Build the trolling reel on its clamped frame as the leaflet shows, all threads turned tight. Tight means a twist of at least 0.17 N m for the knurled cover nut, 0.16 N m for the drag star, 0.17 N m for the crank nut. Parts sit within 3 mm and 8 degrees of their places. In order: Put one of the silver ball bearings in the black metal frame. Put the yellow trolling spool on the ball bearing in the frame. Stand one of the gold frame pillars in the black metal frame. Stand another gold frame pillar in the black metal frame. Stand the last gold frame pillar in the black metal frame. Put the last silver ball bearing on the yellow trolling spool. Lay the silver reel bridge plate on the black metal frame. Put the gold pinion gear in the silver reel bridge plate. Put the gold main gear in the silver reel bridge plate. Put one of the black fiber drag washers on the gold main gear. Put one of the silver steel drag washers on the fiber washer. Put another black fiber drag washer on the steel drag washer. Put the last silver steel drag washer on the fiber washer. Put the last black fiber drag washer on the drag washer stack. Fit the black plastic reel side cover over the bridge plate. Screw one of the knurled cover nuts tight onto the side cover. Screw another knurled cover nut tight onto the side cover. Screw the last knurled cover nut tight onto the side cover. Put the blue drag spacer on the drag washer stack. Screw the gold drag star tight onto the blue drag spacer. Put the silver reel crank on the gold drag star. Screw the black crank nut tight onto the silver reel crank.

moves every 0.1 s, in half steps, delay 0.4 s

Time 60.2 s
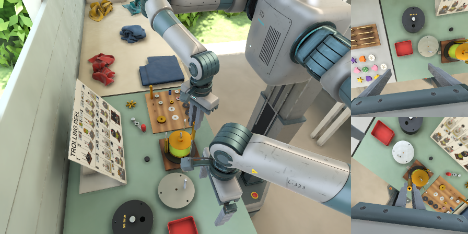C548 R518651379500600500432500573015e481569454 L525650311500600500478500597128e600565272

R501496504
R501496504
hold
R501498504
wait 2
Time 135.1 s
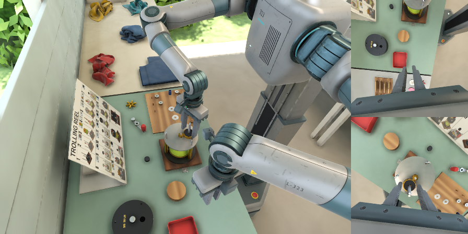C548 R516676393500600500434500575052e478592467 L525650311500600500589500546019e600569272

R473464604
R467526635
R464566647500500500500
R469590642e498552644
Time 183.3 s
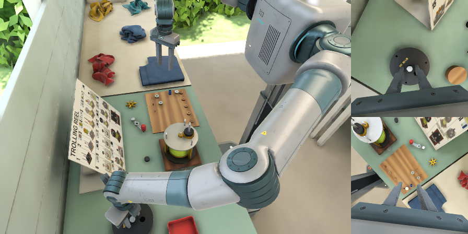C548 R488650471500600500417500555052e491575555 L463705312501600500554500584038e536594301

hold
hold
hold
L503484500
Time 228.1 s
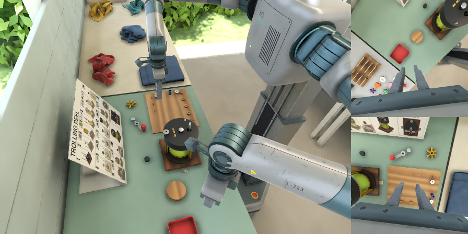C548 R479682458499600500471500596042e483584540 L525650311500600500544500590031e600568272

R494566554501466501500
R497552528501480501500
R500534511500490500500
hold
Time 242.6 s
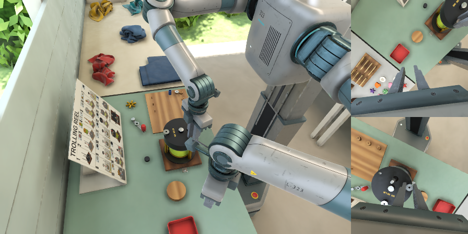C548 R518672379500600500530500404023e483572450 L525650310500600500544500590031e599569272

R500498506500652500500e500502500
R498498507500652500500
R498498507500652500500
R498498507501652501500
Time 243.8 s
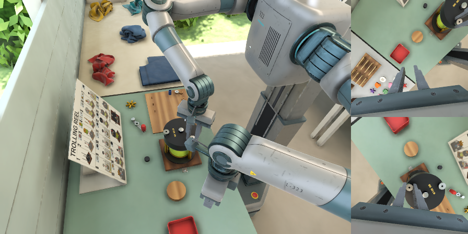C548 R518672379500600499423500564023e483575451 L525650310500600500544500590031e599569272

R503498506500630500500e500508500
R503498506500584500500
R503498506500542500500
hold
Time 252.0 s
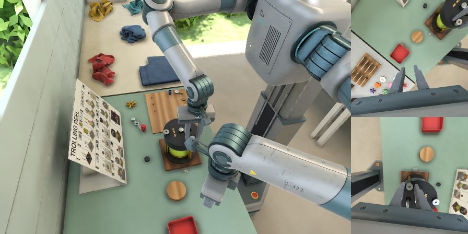C548 R518673380500600500405500467033e483574450 L525650310500600500544500590031e599568272

R501498504500348500500
R501498501500348500500
R501498501499348499500
R501498501499348499500e500498500
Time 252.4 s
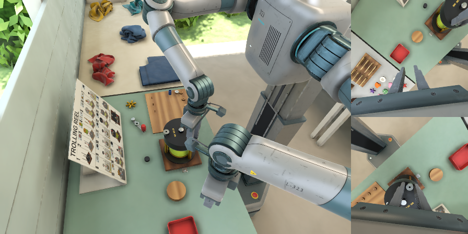C548 R518673379500600500462500408033e483573450 L525650310500600500544500590031e599568272

R501498504500350500500
R501498504500350500500
R503498503500350500500
R501498501500348500500
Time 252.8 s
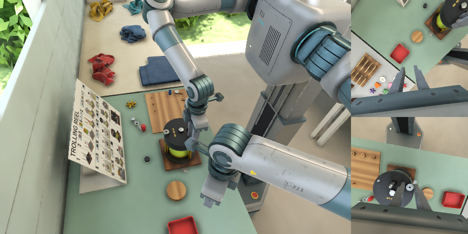C548 R518673379500600500545500411033e483573450 L525650310500600500544500590031e599568272

R501498501499356501500e503494494
R501498501499396501500
R503498503500442500500
hold
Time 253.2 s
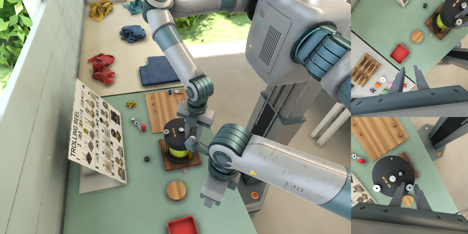C548 R518673380500600500597500475033e483572450 L525650310500600500544500590031e599568272

hold
R500498503
hold
hold
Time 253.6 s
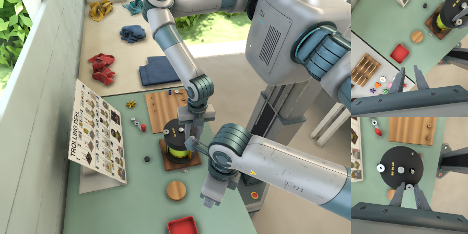C548 R518673379500600500598500520033e484571449 L525650310500600500544500590031e599568272

R501498501499548501485
R501498501499594501500
R501500501499632501500
R500500503499644501500
R500500503500650500500e500506500
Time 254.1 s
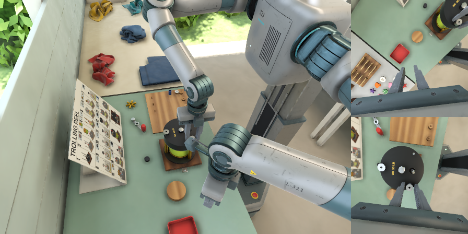C548 R518673379500600500599500516024e483571449 L525650310500600500544500590031e599568272

R500500503500652500500
R500500503500652500500
R500500503500652500500
R499500504500652500500
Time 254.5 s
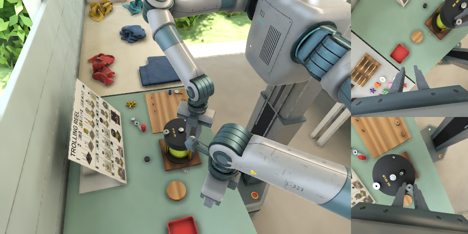C548 R518673379500600500582500443024e483572450 L525650310500600500544500590031e599568272

R499498504500652500500e500502500
R499498504500652500500
R499500504500652500500
R499500504501652501500
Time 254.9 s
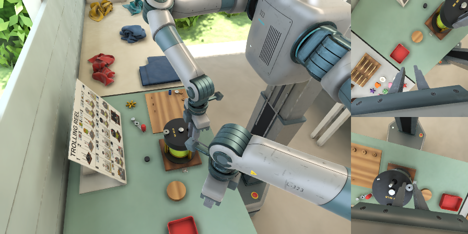C548 R518673379500600500511500401024e483573450 L525650310500600500544500590031e599568272

R500500506501650501500
R500500506501650501500
R500500506500652500500e500506500
R500500506500652500500
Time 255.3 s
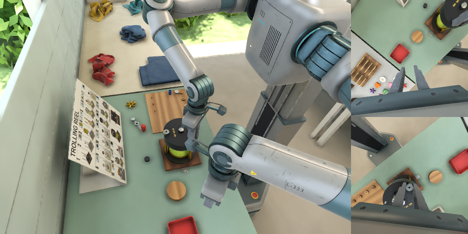C548 R518673379500600500432500427024e483573450 L525650310500600500544500590031e599568272

R501500507500652500500
R501498507500652500500
R501500507500652500500
R501500507501652499500e500512500
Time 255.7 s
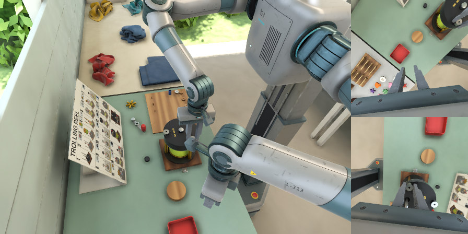C548 R518673379500600499400500503024e483574451 L525650310500600500544500590031e599568272

R503500506501650499500
R503500506501650499500
R503498506500650500500
R503498506500646500500e500508500
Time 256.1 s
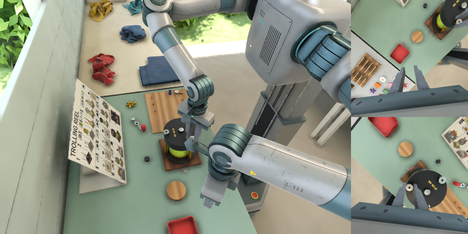C548 R518673379500600499437500577024e482576451 L525650310500600500544500590031e599568272

R503498506500576500500
R503498506500484500510
R501498504500406500509
R503498503500366500500
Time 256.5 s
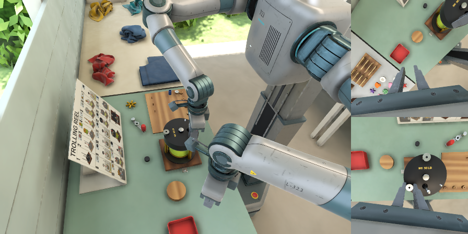C548 R518673379500600500516500599024e482578452 L525650310500600500544500590031e599568272

R501498501500354500500
R503498500500350500500
R501498501500350500500e503490492
R503498503500350500500
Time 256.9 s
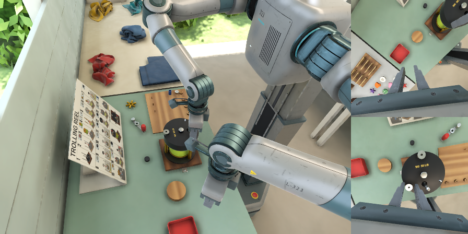C548 R518673380500600500489500599033e482577452 L525650311500600500544500590031e599568272

R501498504500350500500
R503498503500348500500
R503498503500348500500
R501498501500348500500e503492494
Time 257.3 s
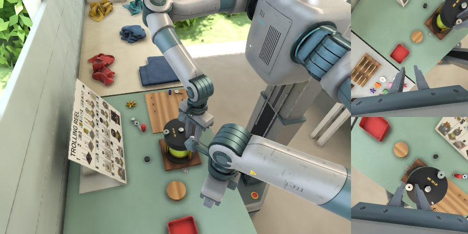C548 R518673379500600500419500558033e483575451 L525650310500600500544500590031e599568272

R501500501500350500500
R501498501500350500500
R503498503500350500500
R501498504500350500500e500492500
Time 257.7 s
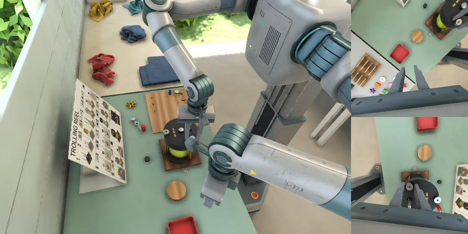C548 R518673379500600500406500466033e483574450 L525650310500600500544500590031e599568272

R501498504500350500500
R500498503500350500500
R501498501500348500500
R501498501500348500500
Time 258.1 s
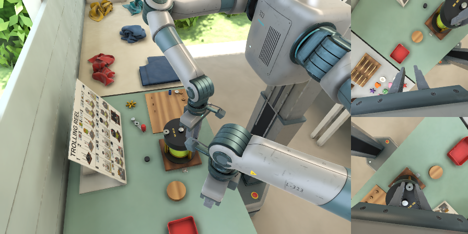C548 R518673379500600500453500412033e483573450 L525650310500600500544500590031e599569272

R503498503500348500500
R501498504500350500500e503492494
R501498504500350500500
R501498501500356500500
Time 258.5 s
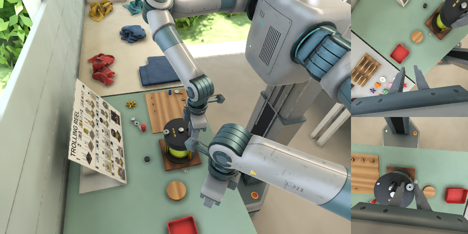C548 R518673379500600500536500407033e483573450 L525650310500600500544500590031e599568272

R503500503500424500500
R501498501500514500485
R500498503500588500500
R500498503500626500500
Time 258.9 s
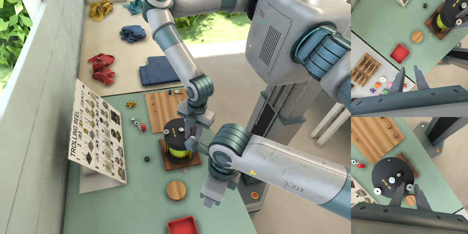C548 R518673380500600500593500464033e483571450 L525650310500600500544500590031e599568272

R500498503499640501500
R500498503500644500494e500504500
R500498503500644500500
R500498503500644500500
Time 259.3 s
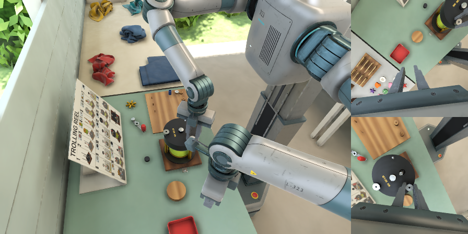C548 R518673379500600500582500443024e483572450 L525650310500600500544500590031e599568272

R499498504500644500500
R499498504500644500500e500504500
R499498504500644500500
R499498504501644501500
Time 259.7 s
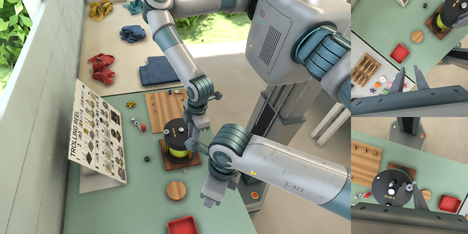C548 R518673379500600500516500401024e483573450 L525650310500600500544500590031e599568272

R500498506501644501500
R500498506501644501500
R500498506500644500500
R500498506500644500500e500504500
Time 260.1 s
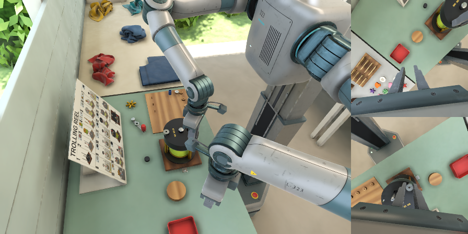C548 R518673379500600500439500421024e483573450 L525650310500600500544500590031e599568272

R500498506500644500500
R500498506500644500500
R501498507501644499500
R501498507501642499500
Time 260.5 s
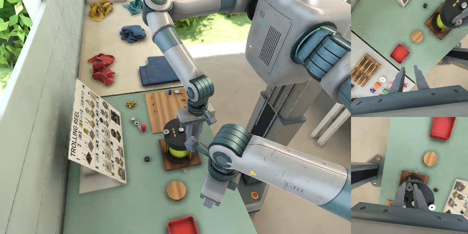C548 R518673379500600499401500489024e483575451 L525650310500600500544500590031e599568272

R501498507501608499500
R503498506500564500500
hold
hold
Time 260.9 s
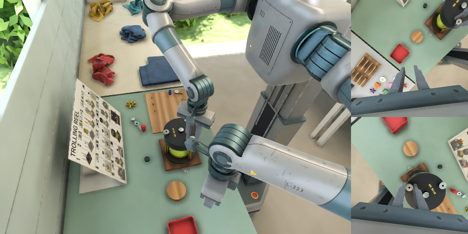C548 R518673379500600499430501571024e482576451 L525650310500600500544500590031e599568272

hold
hold
R503498506501544499490e501496496
R503498506501584499500
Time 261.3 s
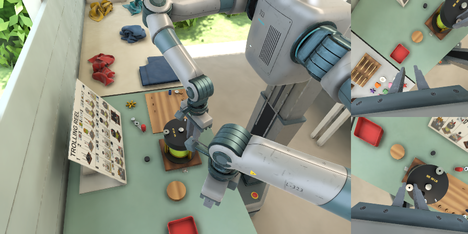C548 R518673379500600499444501583024e482577452 L525650310500600500544500590031e599568272

R503498506501600499500
R503498506501592501500
R503498506501580501500
R503498506500574500500
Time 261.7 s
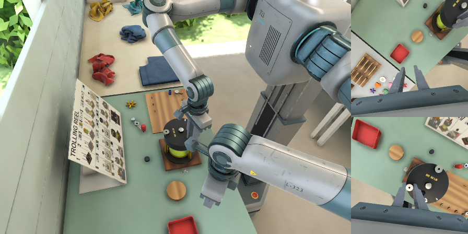C548 R518673379500600499461501592024e482576451 L525650310500600500544500590031e599568272

R503498506500572500500
R503498506501570499500
R503498506501570499500
R501498504500566500500
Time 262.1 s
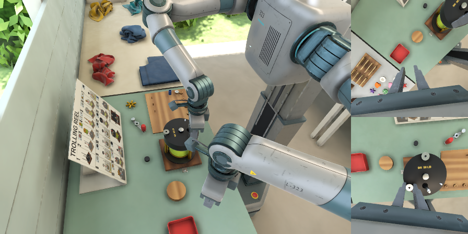C548 R518673379500600500510500600024e482577452 L525650310500600500544500590031e599568272

R501498504500548500500
R501498504500528500500
hold
hold
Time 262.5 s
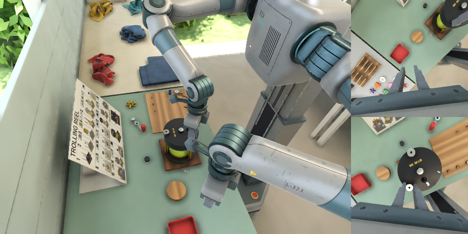C548 R518673379500600500551500586024e482578452 L525650310500600500544500590031e599568272

hold
hold
R501498504500500500510
R503498503500492500509
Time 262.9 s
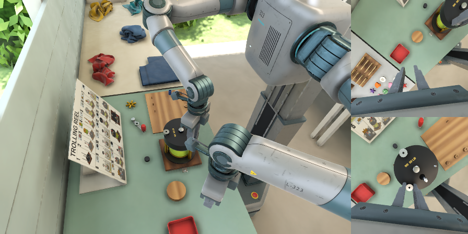C548 R518673379500600500558500582024e482579452 L525650310500600500544500590031e599568272

R503498503500456500500
R503498503500414500500
R501498501500382500500e504492490
R501498501500374500500
R501498501500406500500
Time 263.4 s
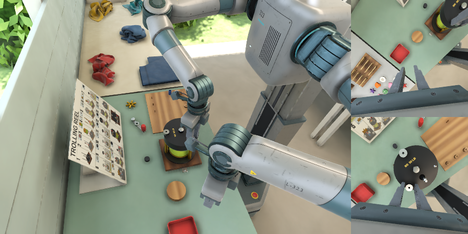C548 R518673380500600500552500585033e482579452 L525650311500600500544500590031e599568272

R503498503500448500467
hold
hold
R503498506500498500500
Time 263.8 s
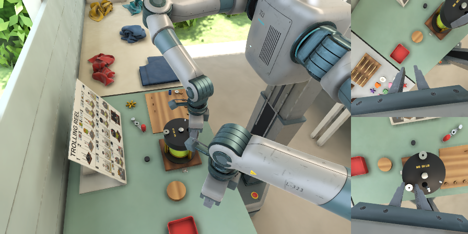C548 R518673379500600500492500600033e482577451 L525650310500600500544500590031e599568272

R503498506500504500500
R503498506500526500500
R503498506500552500500
R503498506500572500500
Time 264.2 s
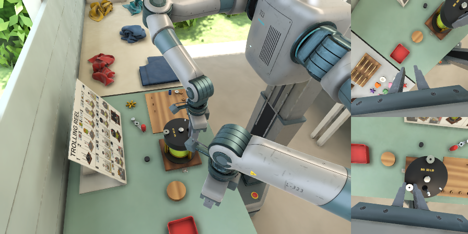C548 R518673379500600500483500598024e482577451 L525650310500600500544500590031e599568272

R503498506500576500500
R501498504500558500500
R501498504500534500500
R501498504
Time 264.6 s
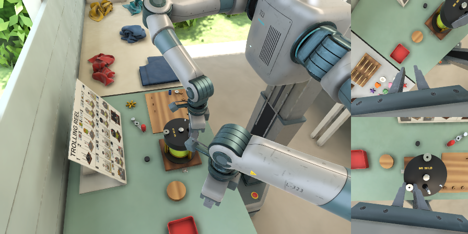C548 R518673379500600500504500600024e482578452 L525650310500600500544500590031e599568272

hold
hold
hold
R501498504500528500500e501494496
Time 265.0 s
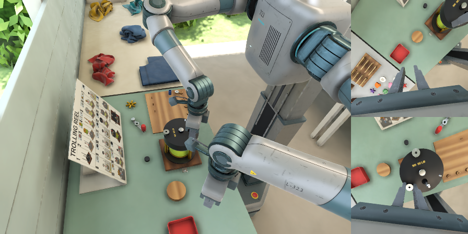C548 R518673379500600500528500596024e482578452 L525650310500600500544500590031e599568272

R501498504500554500500
R501498504500574500500
R503498506500576500500
R503498506500556500500
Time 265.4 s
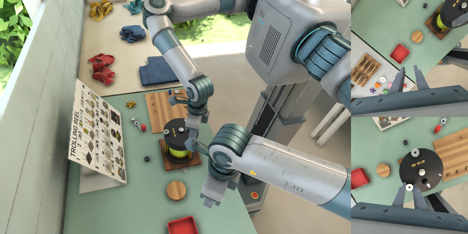C548 R518673379500600500531500595024e482578452 L525650310500600500544500590031e599568272

hold
hold
hold
hold
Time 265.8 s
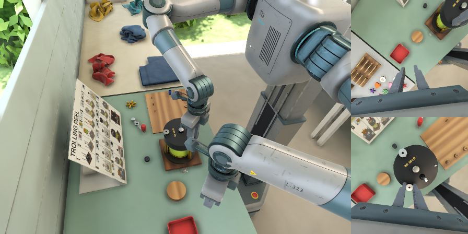C548 R518673379500600500565500576022e482578452 L525650310500600500544500590031e599568272

hold
R501498504501502501511
hold
hold
hold
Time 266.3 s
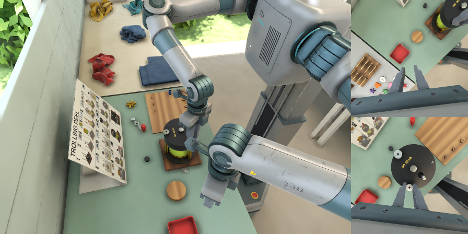C548 R518673379500600500569500573022e482579452 L525650310500600500544500590031e599568272

R501490501
R501478501
R503458503499490499500
R503440506499472499500
R501426516500444500500
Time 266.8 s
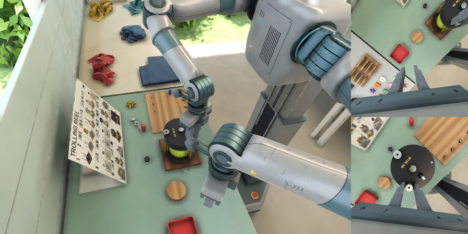C548 R518673380499600500569500572033e482578452 L525650311500600500544500590031e599568272

R500416528500414500500
R497422548500390500509
R495432566500376500500
R493450582501370499500
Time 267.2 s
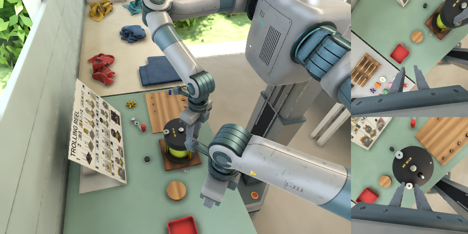C548 R518665380500600500559500581033e482573453 L525650310500600500544500590031e599568272

R490468590501366499500
R490484593500366500500e481484580
R492494592500364500500
R493502590500364500500
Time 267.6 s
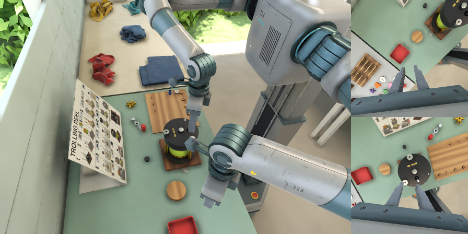C548 R517654387500600500507501600042e479565462 L525650310500600500544500590031e599568272

R493508590501364501500
R492514589501364501500
R492518589501364501500e492506575
R493520588501364499500e495504575
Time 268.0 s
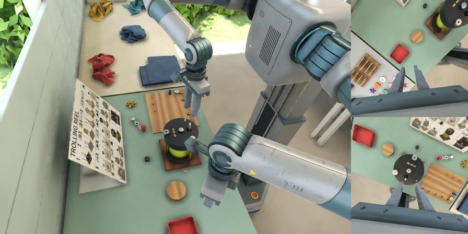C548 R515652402500600499437500577042e476563476 L525650311500600500544500590031e599568272

R493522588501364499500e496504579
R493526588501364499500e499506579
R492528589500364500500e502506582
R490532590500364500500e505504582
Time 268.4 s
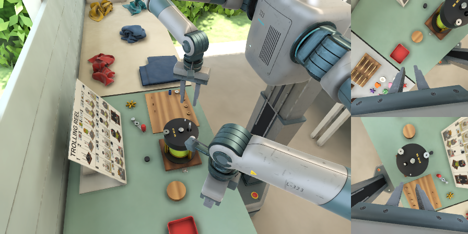C548 R514654416499600500401499512042e474564489 L525650310500600500544500590031e600568272

R492534592500364500500
R493538596500364500500
R492542600501366501500e513506594
R490548610501382501500e520510601
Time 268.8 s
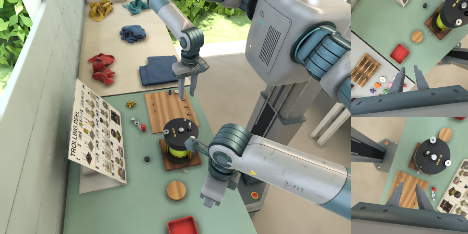C548 R512659430500600500421500439042e474565503 L525650310500600500544500590031e600568272

R489558623503414500500e527518613
R487568633501448499500e539534632
R488576640e556566658
R487584641e574584665
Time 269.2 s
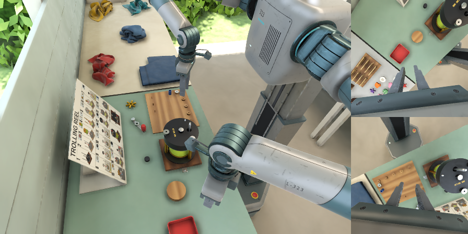C548 R511665445500600499484499401042e476566518 L525650311500600500544500590031e600568272

R487588641e590590664
R487592633e597584648
R490594622e595574623
R492588600e578558589
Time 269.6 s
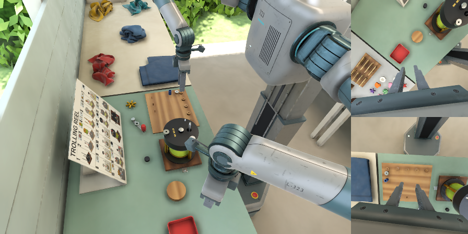C548 R508676466501600500515500401042e484575543 L525650310500600500544500590031e600568272

R495582575e552542553
R495568547
R498550524
R501532510
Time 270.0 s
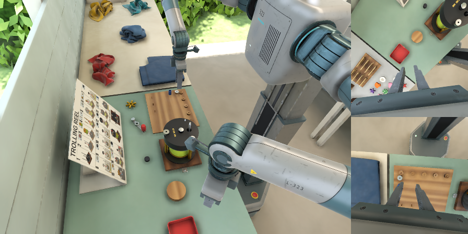C548 R506692487501600500515499401042e499588565 L525650311500600500544500590031e600568272

hold
hold
hold
hold
